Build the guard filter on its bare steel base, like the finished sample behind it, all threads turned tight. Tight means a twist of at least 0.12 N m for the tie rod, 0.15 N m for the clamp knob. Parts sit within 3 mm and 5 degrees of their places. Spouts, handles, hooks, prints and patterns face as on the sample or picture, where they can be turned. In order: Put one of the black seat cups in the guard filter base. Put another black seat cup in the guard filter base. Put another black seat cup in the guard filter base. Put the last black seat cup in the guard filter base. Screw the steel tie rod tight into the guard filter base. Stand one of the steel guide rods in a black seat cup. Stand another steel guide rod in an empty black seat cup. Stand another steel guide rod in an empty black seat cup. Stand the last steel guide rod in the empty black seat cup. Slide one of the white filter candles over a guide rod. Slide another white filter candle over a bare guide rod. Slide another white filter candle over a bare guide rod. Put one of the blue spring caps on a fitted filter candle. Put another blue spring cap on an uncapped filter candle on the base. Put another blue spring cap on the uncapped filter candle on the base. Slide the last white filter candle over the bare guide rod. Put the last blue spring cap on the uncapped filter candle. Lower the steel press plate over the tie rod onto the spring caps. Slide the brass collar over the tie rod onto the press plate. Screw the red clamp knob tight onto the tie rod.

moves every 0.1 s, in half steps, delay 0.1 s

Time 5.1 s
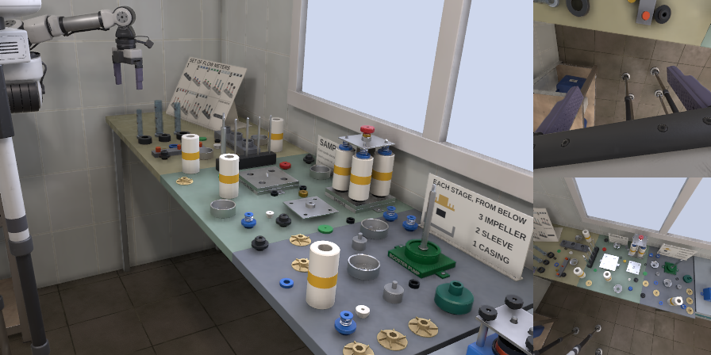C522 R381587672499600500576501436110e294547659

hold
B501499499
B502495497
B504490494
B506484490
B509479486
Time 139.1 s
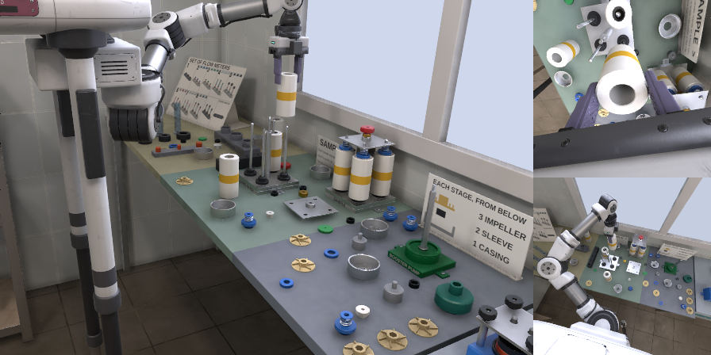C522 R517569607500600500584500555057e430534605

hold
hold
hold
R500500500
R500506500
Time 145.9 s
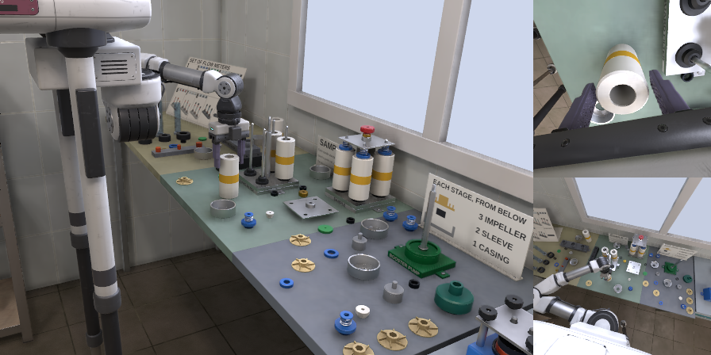C522 R475625584500600500583500555069e388557606

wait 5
R500500500500500500496
hold
hold
R500488500
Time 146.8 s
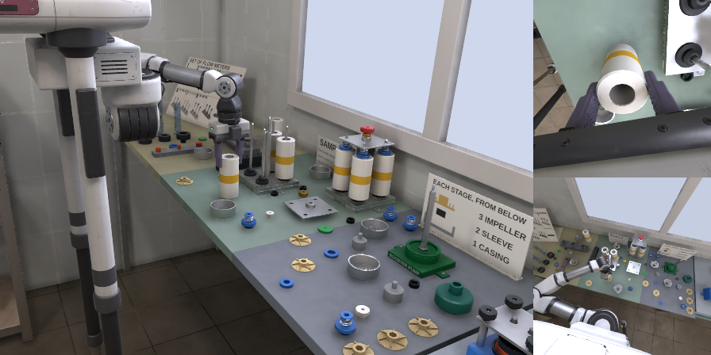C522 R475625584500600500583500555057e388557606

R500472500
R500456500
R500446500
R500438500
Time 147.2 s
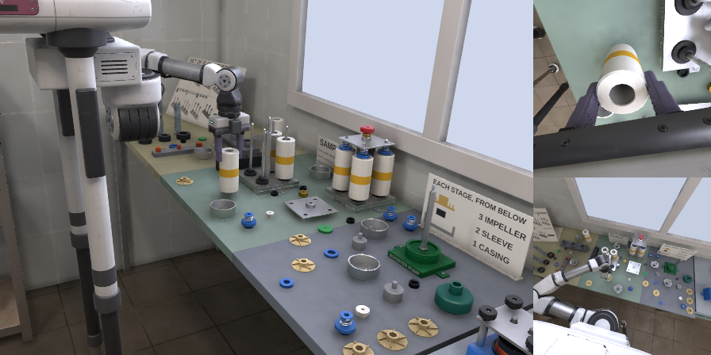C522 R475618584500600500583500555057e387554605

R501430503500498500500
R505420512500490500500
R511408525500480500500
R516400534500472500500
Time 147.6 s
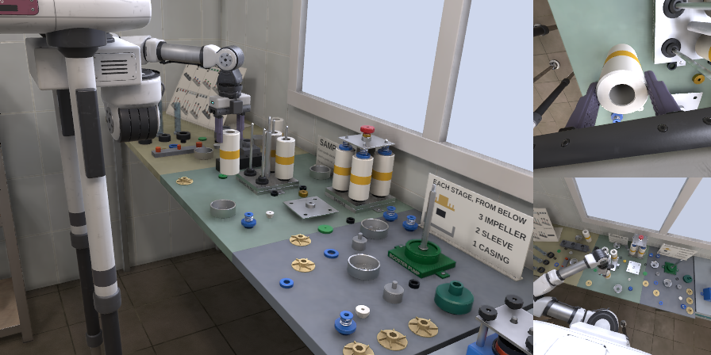C522 R476602587500600500580500561057e387546602

R520396538500468500500
R522400542500466500500e523474499
R525408546500464500500e529484505
R524422548500462500500e534498512
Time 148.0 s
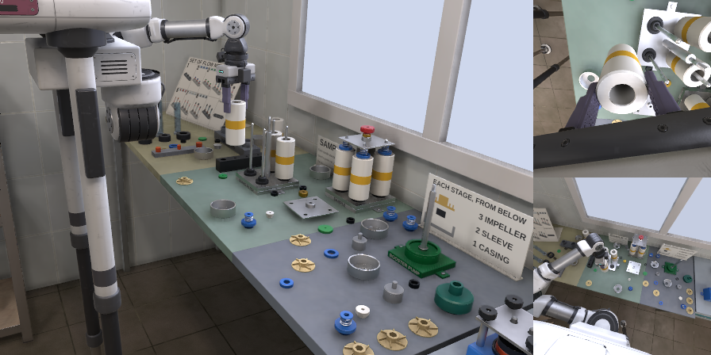C522 R480582595500600500563500577057e392540601

R523432549500460500500e534490509
R523444549500460500500e534492509
R523454549500460500500e536488506
R523468549502462501500e534500509
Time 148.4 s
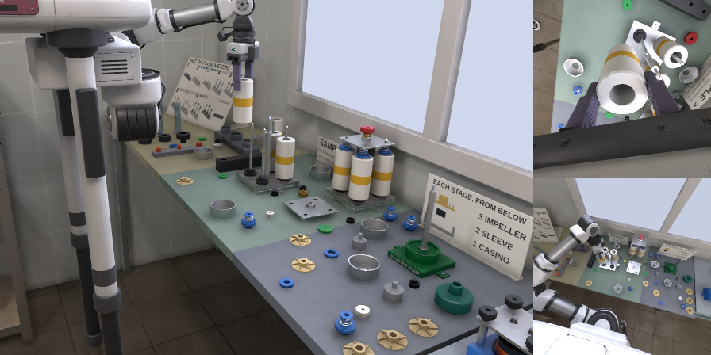C522 R485570605500600499540501592057e399538603

R522480547502462501500
R521496541500466500500
R517508535501472498500
R511518525501480498500
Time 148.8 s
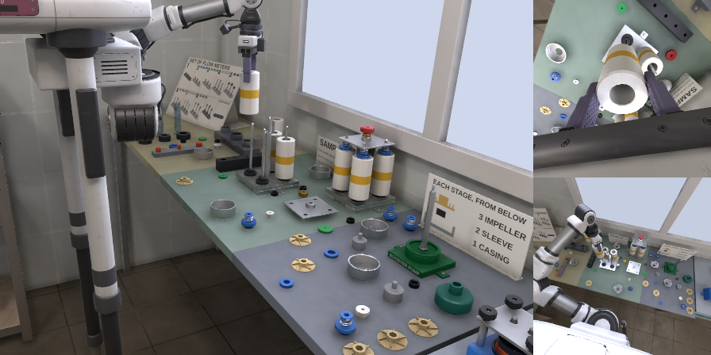C522 R489568613500600500517500599057e404537604

R507520516500488500500
R504514509500494500500
hold
R500500500
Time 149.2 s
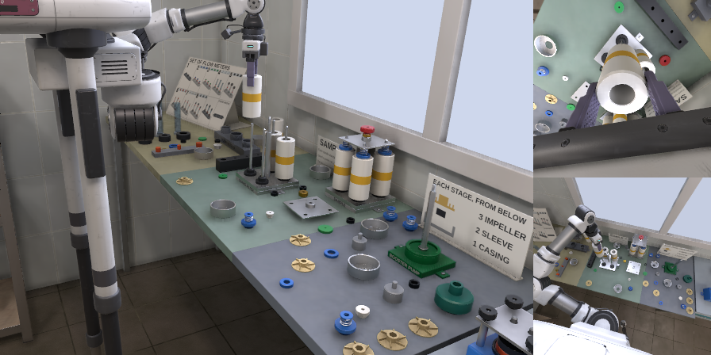C522 R490571616500600500511500599057e404538605

hold
hold
R501512498
R502526497
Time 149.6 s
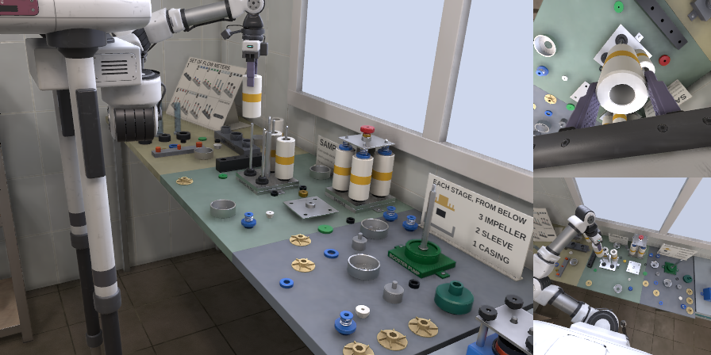C522 R490571615500600500511500599057e404538605

R501536498
R500540500
R498556499
R500572500
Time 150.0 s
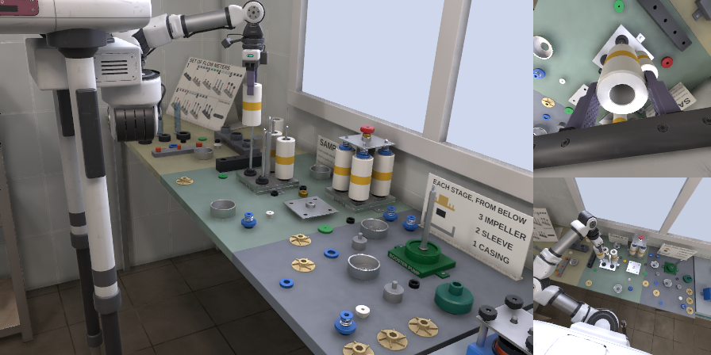C522 R490580615500600500511500599057e403542606

R500588500
R500596500
R500596500
R500586500
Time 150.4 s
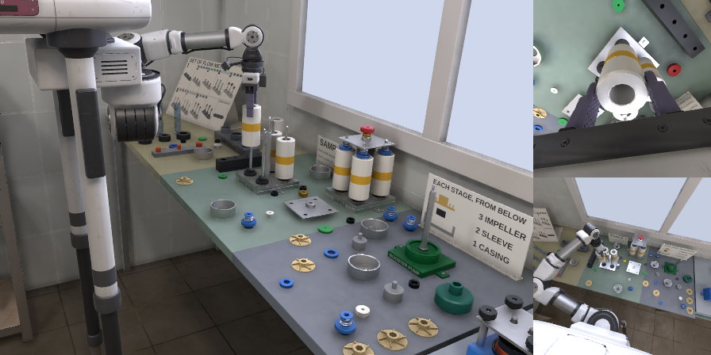C522 R490599615500600500511500599057e401551609

R500572500
R500560500
R500548500
R500540500
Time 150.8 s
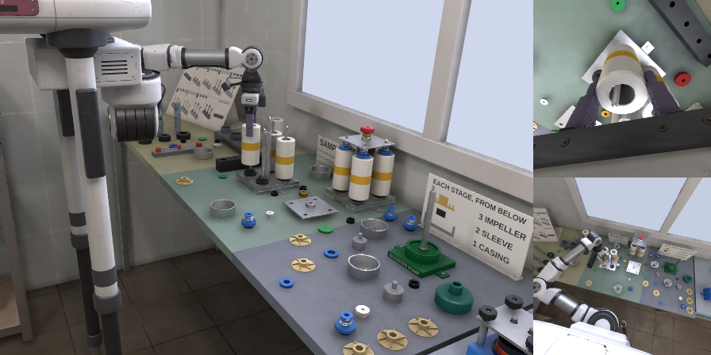C522 R490612615500600500511500599057e400557610

R500532500
R500526500
R500516500
R500506500
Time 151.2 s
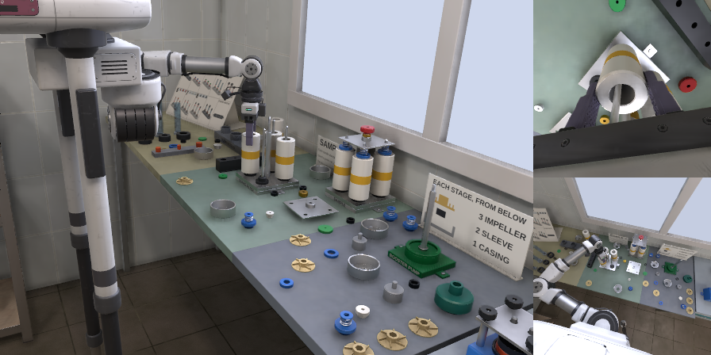C522 R490617615500600500511500599057e400559611

hold
hold
R500500500500500500511
hold
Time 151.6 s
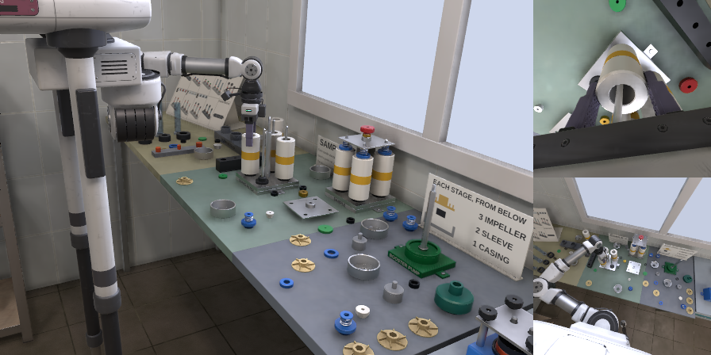C522 R490617615500600500511500599057e400559611

hold
hold
hold
hold
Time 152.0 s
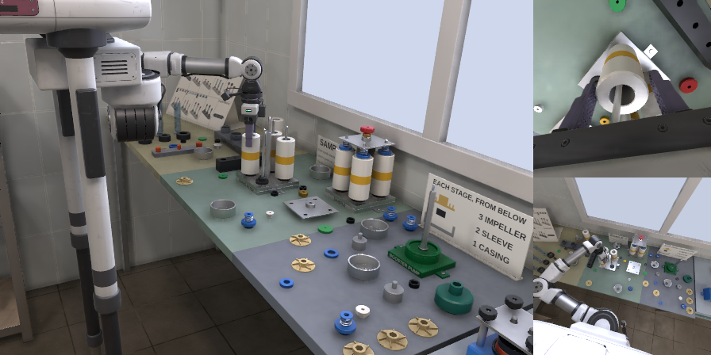C522 R490617615500600500511500599068e400559611

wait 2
R500486500
R500470500
R500452500
R500444500500500500484
R507432495
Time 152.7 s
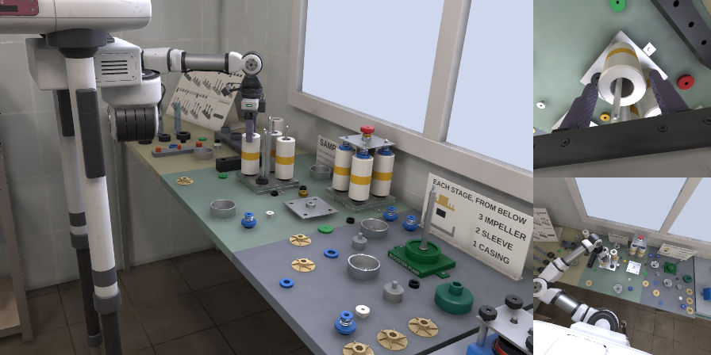C522 R490610615500600500511500599068e400555610

R516424488500504500500
R537420475499510502500
R557422463499514502500
R576432453500518500500
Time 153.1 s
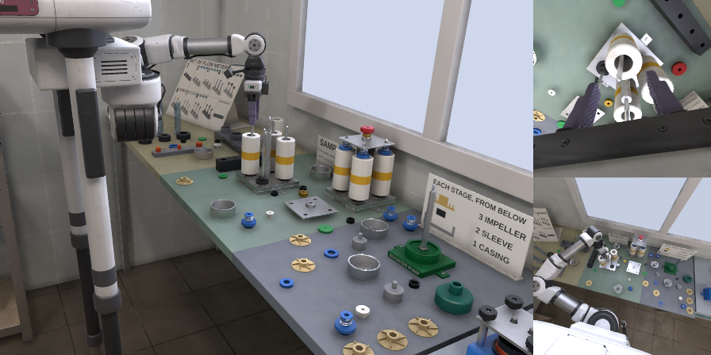C522 R495595612500600500515500599052e408548609

R584444448500520500500
R588458444500522500500
R590466440500524500500
R594476438500524500500
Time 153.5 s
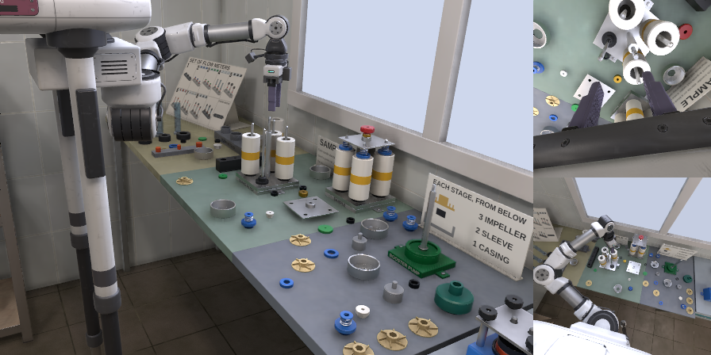C522 R512585601500600500529500596052e426542609

R596482439500524500500
R596488439501524498500
R596492439501524498500
R596498439501524498500
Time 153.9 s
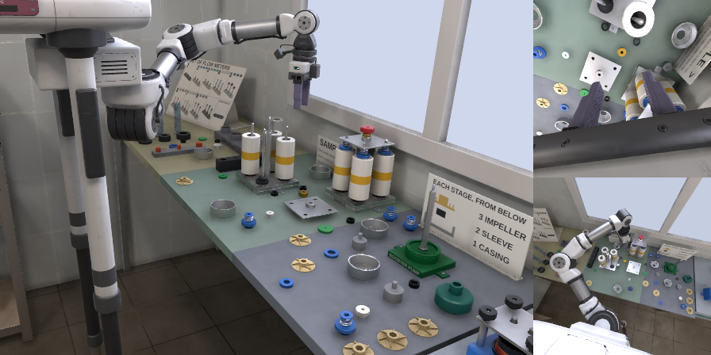C522 R531581589500600500545500589052e447541605

R597502437500524500500
R596508439500524500500
R596512439501524498500
R595518440501524498500
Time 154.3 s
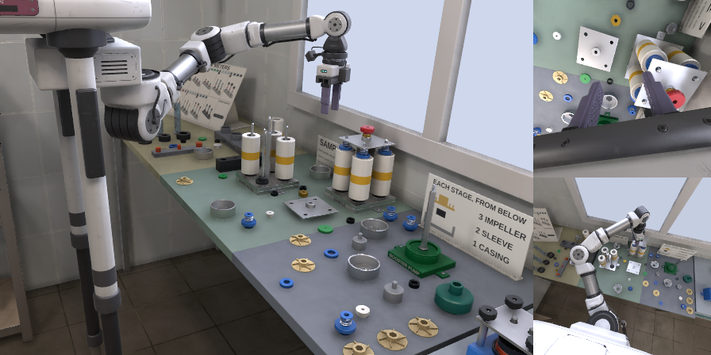C522 R550582576499600500559500581052e467542596

R594522438501524498500
R593528439500522500500
R592534441501522498500
R587544446501522498500
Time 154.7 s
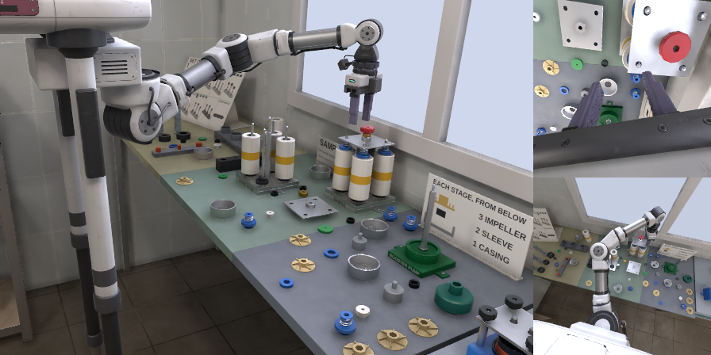C522 R569586564499600500571501570052e486547583

R584552448501522498500
R577566451498520499500
R566580459501516498500
R544598474501510498500
